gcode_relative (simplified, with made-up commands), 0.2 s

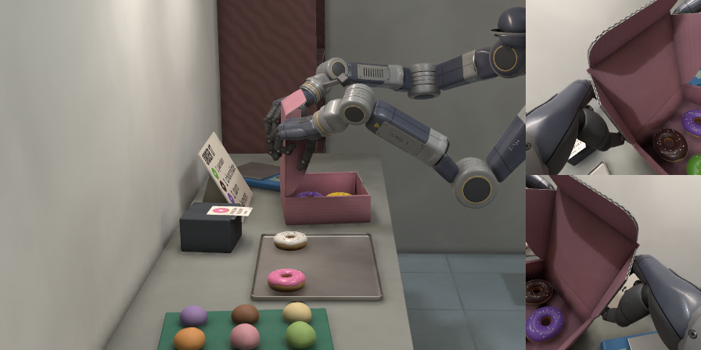R 670 -176 158, 23 35 -91, 84 39 36, 43, tips 14 17 124, 24 75 126, 6 76 125, -10 40 66, -21 39 59. L 672 38 157, 23 -35 -91, -84 40 -36, 43, tips 14 -18 125, 23 -76 125, 7 -76 125, -10 -40 66, -22 -39 59. Base. Camera 785 1883 618, -3 -97 -26, -100 4 -2

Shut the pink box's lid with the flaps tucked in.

T1 G91 G1 X-10.8 Y9.2 Z-7.7 A0.0 B0.0 C0.0 S41.9
T2 G91 G1 X-11.0 Y-8.6 Z-7.3 A0.0 B0.0 C0.0 S42.0
